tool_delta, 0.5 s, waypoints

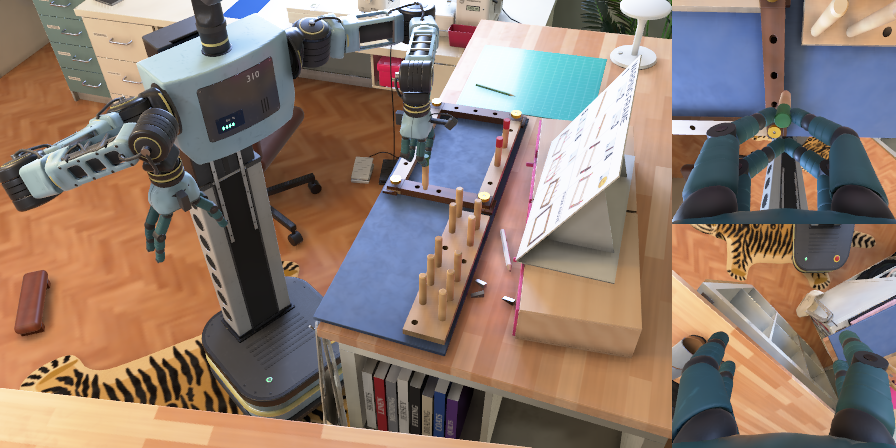R -349 831 882, 0 100 0, 79 0 62, 112, tips 19 -66 131, 19 66 131, -19 66 131, -19 -66 131. L 107 988 1256, 1 100 0, -38 1 -92, 9, tips 19 12 129, 19 -14 130, -19 -4 127, -19 5 127. Base. Camera 2049, -6 69 73, 100 9 0

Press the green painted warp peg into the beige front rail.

R500500500500500500500t500500500i500500500m500500500r500500500 L439297502503499500491t500473484i500542467m500532473r500467473 B500500500
